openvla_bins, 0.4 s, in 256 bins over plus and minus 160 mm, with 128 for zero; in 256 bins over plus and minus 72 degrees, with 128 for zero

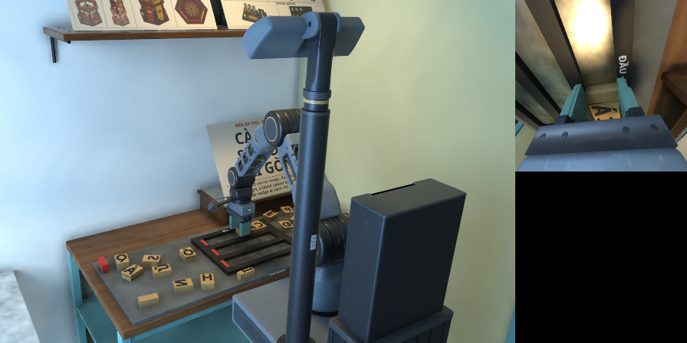R -59 192 1602, -4 94 35, -58 -31 76, 49. Base. Camera 790, 4 -94 -35

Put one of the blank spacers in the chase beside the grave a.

128 128 128 128 128 128 163 128 128 128
